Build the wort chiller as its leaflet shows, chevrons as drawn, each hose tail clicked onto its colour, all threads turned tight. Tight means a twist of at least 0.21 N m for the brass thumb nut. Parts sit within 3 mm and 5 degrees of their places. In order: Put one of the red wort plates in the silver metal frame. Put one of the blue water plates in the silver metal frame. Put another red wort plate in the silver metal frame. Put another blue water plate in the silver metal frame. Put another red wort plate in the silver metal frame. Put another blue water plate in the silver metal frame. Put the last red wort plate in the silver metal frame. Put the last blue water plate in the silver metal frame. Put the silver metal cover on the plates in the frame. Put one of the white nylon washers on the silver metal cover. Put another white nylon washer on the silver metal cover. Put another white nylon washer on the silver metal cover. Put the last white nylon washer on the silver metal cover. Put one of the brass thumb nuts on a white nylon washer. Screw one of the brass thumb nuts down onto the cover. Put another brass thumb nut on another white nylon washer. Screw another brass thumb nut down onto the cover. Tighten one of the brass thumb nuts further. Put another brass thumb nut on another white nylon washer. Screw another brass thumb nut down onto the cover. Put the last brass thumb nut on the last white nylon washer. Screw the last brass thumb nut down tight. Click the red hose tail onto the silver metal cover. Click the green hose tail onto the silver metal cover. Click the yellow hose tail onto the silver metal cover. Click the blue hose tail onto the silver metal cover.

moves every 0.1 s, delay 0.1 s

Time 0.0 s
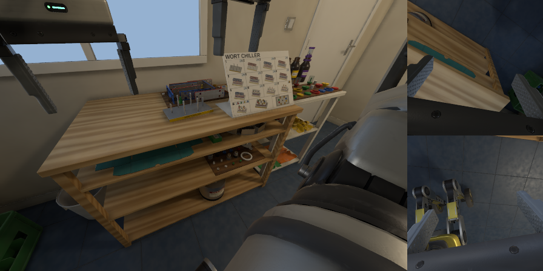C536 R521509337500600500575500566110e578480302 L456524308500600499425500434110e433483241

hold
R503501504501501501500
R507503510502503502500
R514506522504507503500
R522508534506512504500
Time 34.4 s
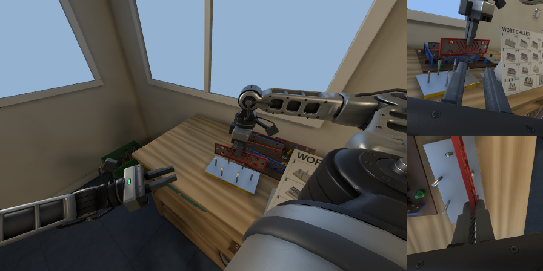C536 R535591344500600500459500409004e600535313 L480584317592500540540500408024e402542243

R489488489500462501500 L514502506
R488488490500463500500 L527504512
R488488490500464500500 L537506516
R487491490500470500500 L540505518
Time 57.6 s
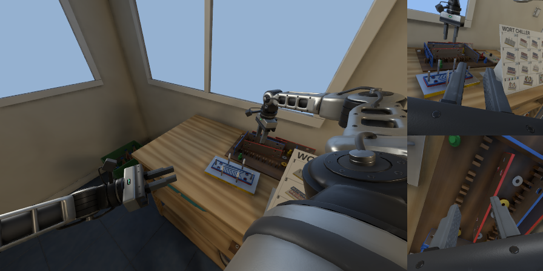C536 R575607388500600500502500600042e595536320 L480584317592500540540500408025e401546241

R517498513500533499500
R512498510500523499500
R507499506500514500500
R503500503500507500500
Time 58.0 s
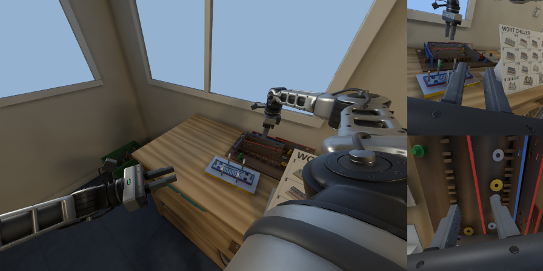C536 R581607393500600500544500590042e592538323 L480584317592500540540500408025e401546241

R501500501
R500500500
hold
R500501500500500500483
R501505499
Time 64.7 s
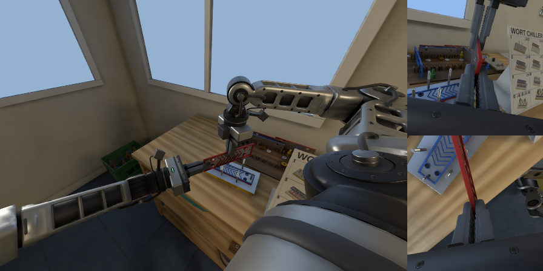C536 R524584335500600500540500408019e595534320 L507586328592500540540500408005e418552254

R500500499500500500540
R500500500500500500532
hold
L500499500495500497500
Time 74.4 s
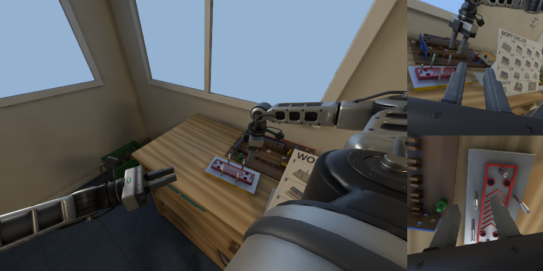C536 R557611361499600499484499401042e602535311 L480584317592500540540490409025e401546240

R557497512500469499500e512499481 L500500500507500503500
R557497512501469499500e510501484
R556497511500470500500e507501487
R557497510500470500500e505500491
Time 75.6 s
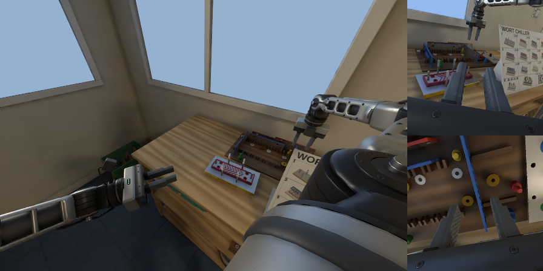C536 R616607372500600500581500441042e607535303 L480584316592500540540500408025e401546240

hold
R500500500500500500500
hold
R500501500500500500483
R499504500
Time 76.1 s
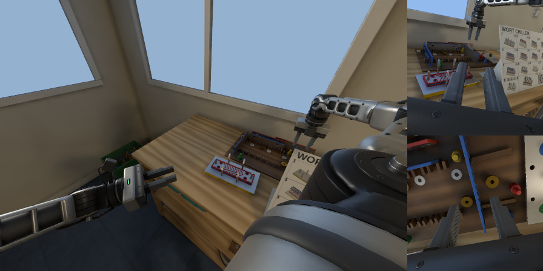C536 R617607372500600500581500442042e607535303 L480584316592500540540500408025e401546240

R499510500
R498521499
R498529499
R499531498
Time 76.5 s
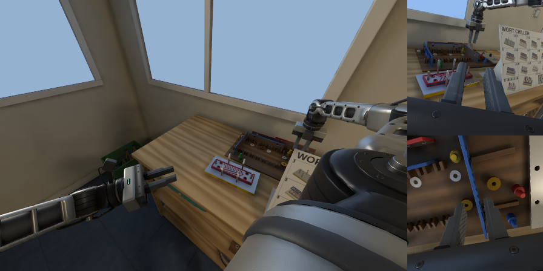C536 R616614372500600500581500442025e606535304 L480584317592500540540500408025e401546240

R500528498
R500521499
R500515500
R500510500
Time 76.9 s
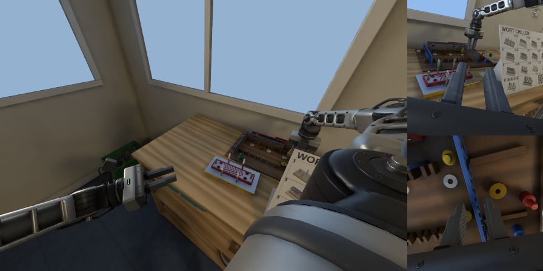C536 R616624372500600500581500442025e604537308 L480584316592500540540500408025e401546240

R500506500
hold
hold
hold
R500500500500499500475
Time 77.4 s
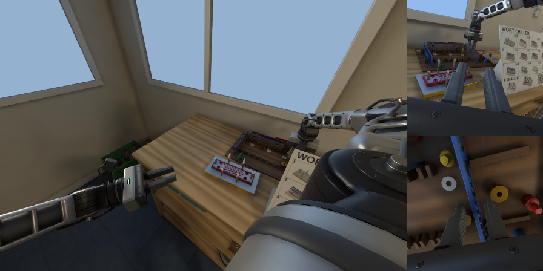C536 R616627372500600500581500442025e603537310 L480584316592500540540500408025e401546240

R500499500 L500501501
R500493500
R500485500
R500472500e508499487
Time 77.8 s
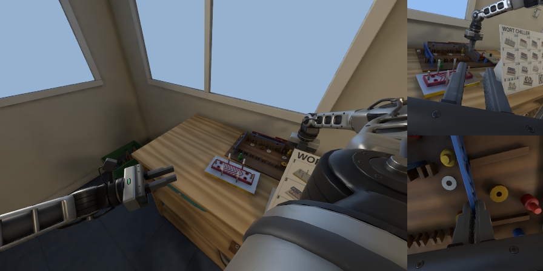C536 R616626372500600500582500442004e603537309 L480584317592500540540500408025e401546241

R498460499500501500500e511498482 Le500498500
R490456496500502500500
R481459491500504499500
R465470487500506500500
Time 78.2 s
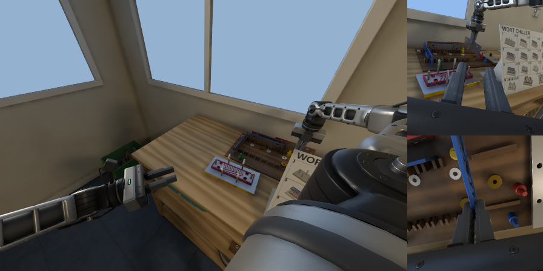C536 R614611371500600500581500441004e608536302 L480584317592500540540500408025e401546241

R453481482499508500500
R447486479499509500500e506497485
R446487478500509501500e504500490
R446488478500509501500e502501495
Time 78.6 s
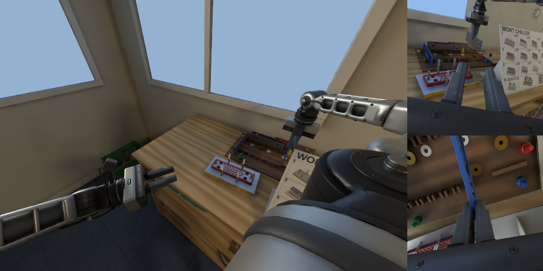C536 R596601364501600500574499433004e611533294 L480584317592500540540500408025e401546241

R446488478499510501500
R445488479499510501500
R445488479499509501500
R445487479500509501500
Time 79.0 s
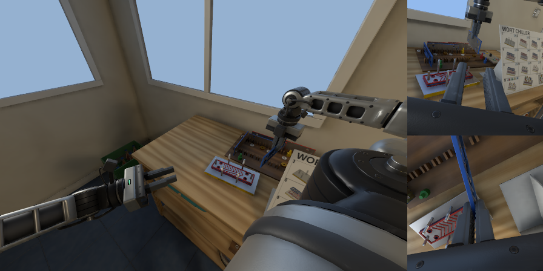C536 R574595355501600500564500423004e611533294 L480584317592500540540500408025e401546241

R446487478500509501500e491504519 L501500500
R446487478499509501500e488507525 L507501503
R446487479499510501500 L514502507
R446487480500510500500 L526504512
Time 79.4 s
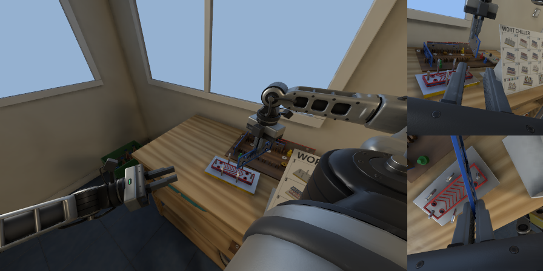C536 R550589346500600500553500415004e608533302 L482584317592500540540500408025e402546242

R448489479500509500500 L537505516
R458491482499507500500 L540504517
R470495487499504501500 L537503516
R482497492500502501500 L529502513
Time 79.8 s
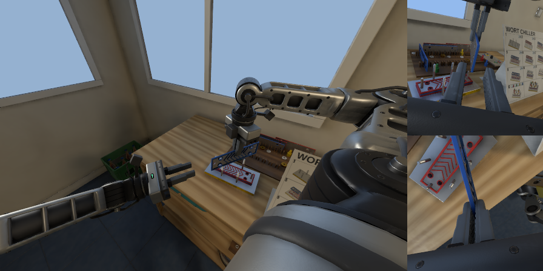C536 R529585337501600500542500409004e598534316 L495586323592500539539500408025e410550249

R490499496 L522501510
L514500506
L509500503500499500475
L504500502
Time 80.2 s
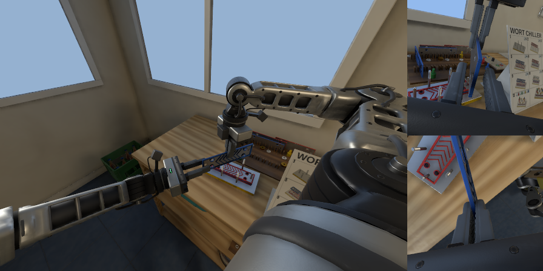C536 R524584335500600500540500408004e594535320 L506587328592500539539500408025e418553254

L501500501500500500500
hold
hold
hold
R499500500500500500540
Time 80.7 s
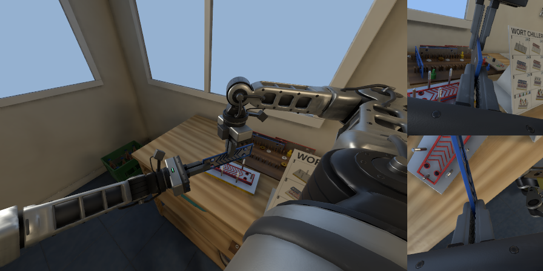C536 R524584335500600500540500408004e594535320 L506587328592500540540500408005e418553254

R499500500500500500540
R500500500500500500540
R500500500500500500536
hold
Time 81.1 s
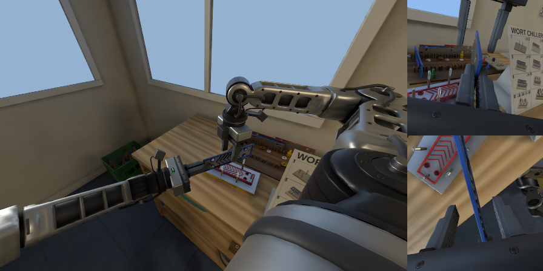C536 R524584335500600500540500408063e594535320 L507587328592500540540500408005e419553255

hold
L500499500495500497500
R500501500 L500500500484500493500
R500502500 L500500500471500487500e501495502
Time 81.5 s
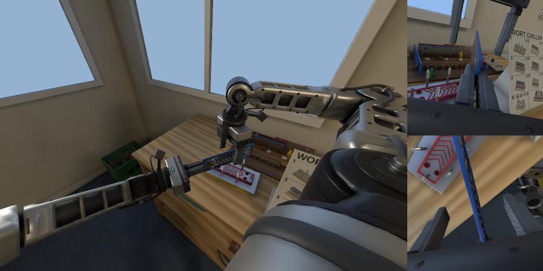C536 R524584335500600500540500408076e594535320 L507587328592500540540493409005e419553255

L500500500459500482500
L500499500451500478500
L500499499449501477500
L500500500449501478500
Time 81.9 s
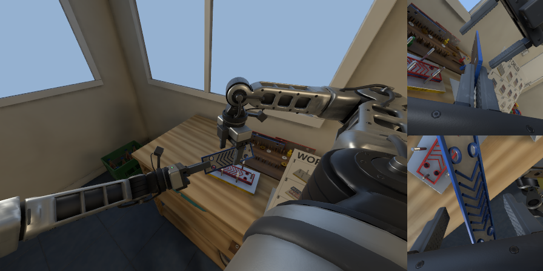C536 R524584335500600500540500408076e594535320 L506586328592500540529432433005e420548257

L500500500451500479500e505492505
L500500500459500482500e500500500
L500500500471500487500
L500499500484500493500
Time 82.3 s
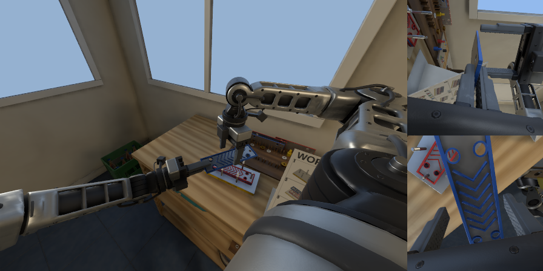C536 R524584335500600500540500408076e594535320 L507586328592500540504401490005e422545258

L500499500493500497500
hold
L500500500
hold
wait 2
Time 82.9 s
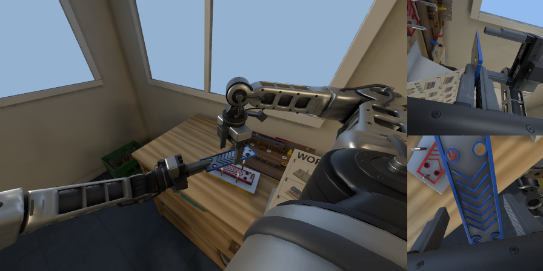C536 R524584335500600500540500408076e594535320 L506586328592501540500400501005e422544258

R501501499
hold
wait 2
R500502500
R501504499500501500500
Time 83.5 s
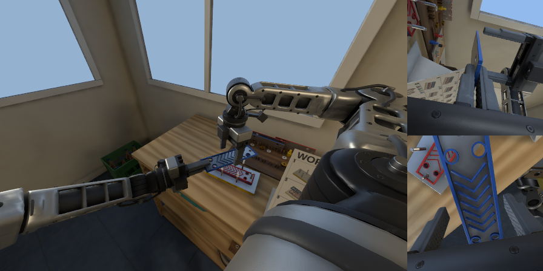C536 R524585335500600500540500408076e594535320 L507586328592501540500400501005e422544258

R502505498
R502505498500501500460
R501503499500501500460
R500501500500500500460
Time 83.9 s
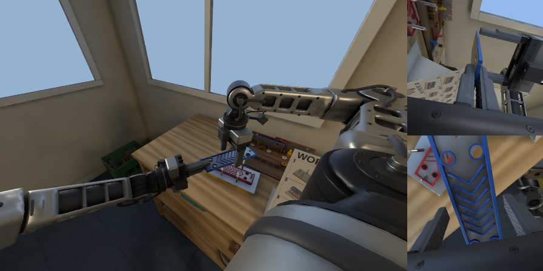C536 R525586335500600500539500408065e595535319 L507586328592501540500400500005e422544258

R500500500500500500490
R500500500500500500490 L500499500501500499520
R500500500500500500490
L500500500500500500500
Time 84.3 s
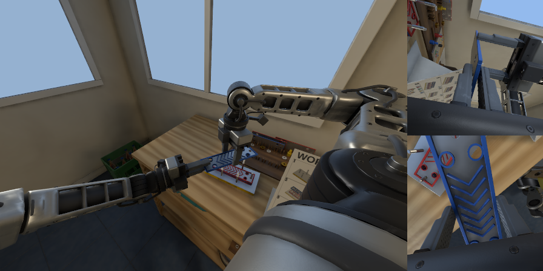C536 R525587335500600500539500408057e595535319 L507586328592500540500400500024e422544258

hold
L499500499
R505500502 L495500498
R510502506500502500500 L489499495
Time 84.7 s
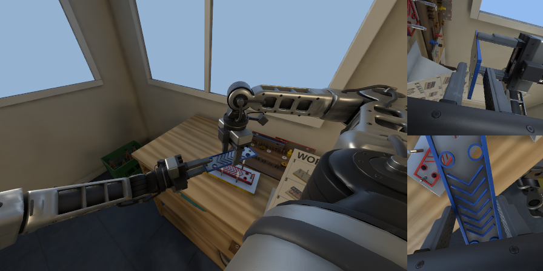C536 R525587335500600500539500408057e595535319 L506586328592500540500400500025e422544258

R516510515500512500500 L479498490
R519520523500523500500 L470497487
R515528528500532500500 L464497485
R511533529500537500500 L463496484
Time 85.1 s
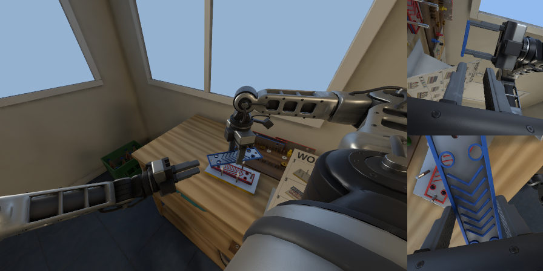C536 R532593342500600499516499401057e598534316 L496585324592500540500400500025e415541255

R509535530501540500500 L466496485
R509535529501539500500 L472497487
R507531522501530500500 L481498491
R504526515501519500500 L488500495
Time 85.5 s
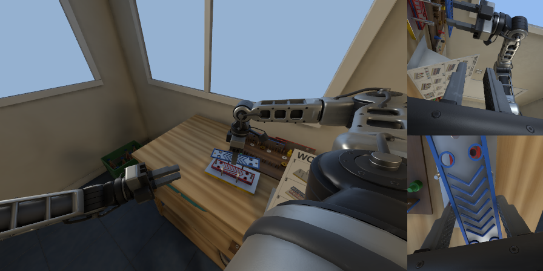C536 R536608354500600500461499408057e596535318 L483584318592500540500400500025e407537248

R502517507500510500500 L495500498
R500509503
R500504500
L500500500
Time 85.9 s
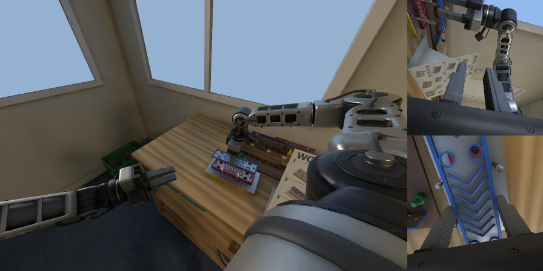C536 R536615357500600500449500414057e594537320 L480584317592500540500400500025e405536247

hold
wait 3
R499498500
hold
hold
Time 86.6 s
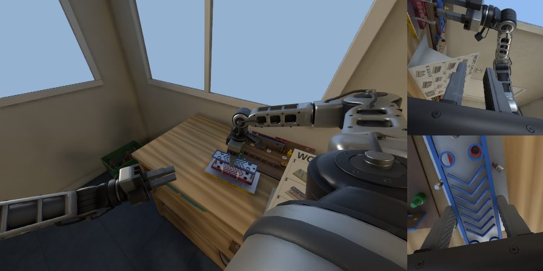C536 R537615357500600500449500414057e594537320 L480584317592500540500400500025e405536247

R500500500
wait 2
R500503500
R501506500
R501510500
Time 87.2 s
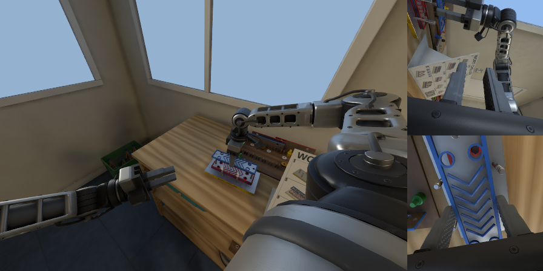C536 R536615357500600500449500414057e594537320 L480584317592500540500400500025e405536247

R500512500
R500513500
R500513500
R501518500
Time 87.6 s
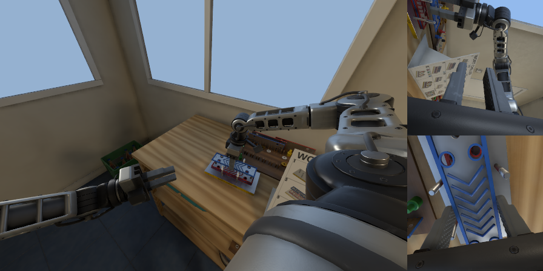C536 R537621357500600500449500414057e593538321 L480584317592500540500400500025e405536247

R501523500
R500520500
R500513500
R500506500
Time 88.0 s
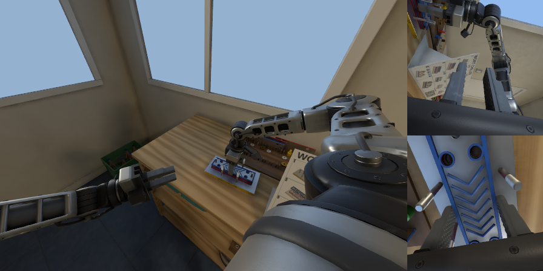C536 R537629357500600500449500414057e591540323 L480584317592500540500400500025e405536246

R500503500
hold
L500500500
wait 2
R500502500500500500511 L500500500506500502500
R500501500 L500500500514500506500
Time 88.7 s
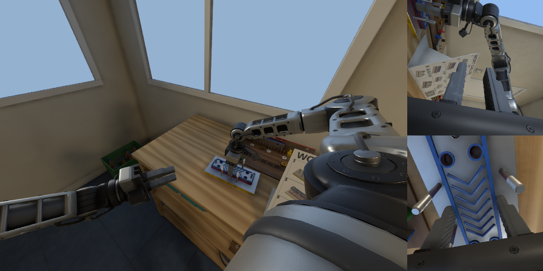C536 R537630357500600500449500414057e590540324 L480584317592500540500400500025e405536247

R500494500 L500500501526500511500
R500484500 L500500500537500516500e494513493
R500471500 L500500499543500519500
R502462500499503500474 L500500499545499519500
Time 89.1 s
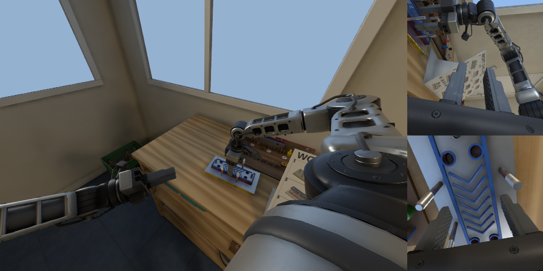C536 R537627357500600500449500414068e591539323 L481584317592500540515408465025e404539245

R513464505498515501500 L500500500546500520500
R526473510497528502500 L500500500545500520500
R534485513497538504500 L500500501541500518500
R538494514497542504500e515495482 L500500500535500515500e499506497
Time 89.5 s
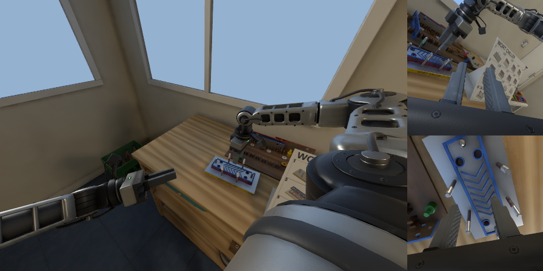C536 R542613359498600498432497426042e597535318 L480584317592501540536457417025e401544241

R539498516497544505500e514498484 L500500500525500510500
R538499517498544506500 L500500500515500506500e501500501
R539500516499544505500 L500500500507500503500
R540499516500544505500
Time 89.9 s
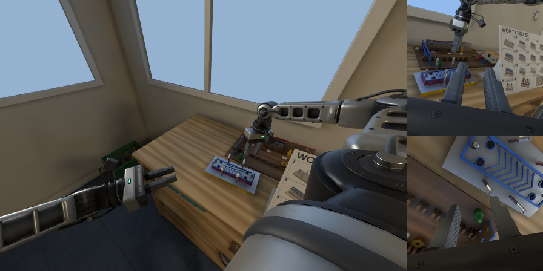C536 R558612366489599498402488482042e603534310 L480584317592500540540498408025e401547240

R540498517502544505500
R540498518503544505500e509499485
R540499519503544505500e507502488
R541499519504543505500
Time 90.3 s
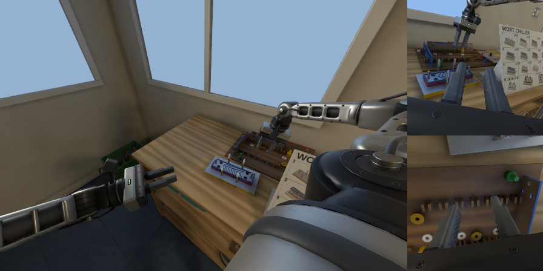C536 R576611373483598509413481545042e607532304 L480584317592500540540500408025e401546240

R542498518505543504500
R542498518505544503500
R542498518505544502500
R543498518506544501500e500500501
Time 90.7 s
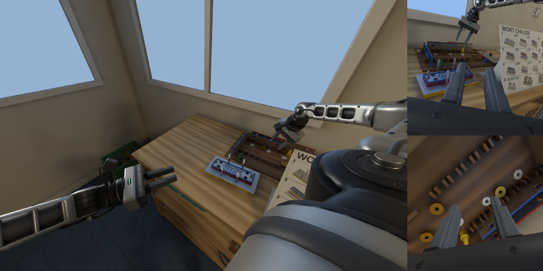C536 R594610381488596526460472587042e608531300 L480584317592500540540500408025e401546241

R544498517506544500500
R544498516506544499500
R540499515505540498500
R534499512504534498500
